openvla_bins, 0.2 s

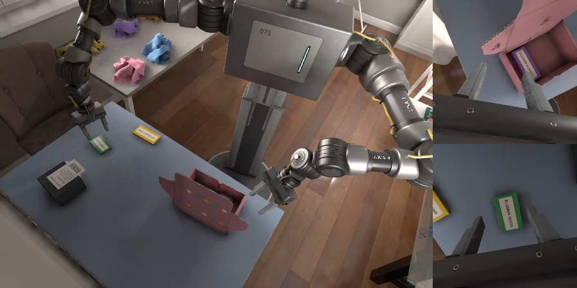R -488 -46 1116, 4 71 70, -70 52 -49, 67. L 133 186 867, -59 63 50, -36 -77 53, 56. Base. Camera 1016, 10 -60 -79

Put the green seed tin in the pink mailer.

112 136 159 128 128 128 156 128 128 128 128 128 128 129 128 128 128
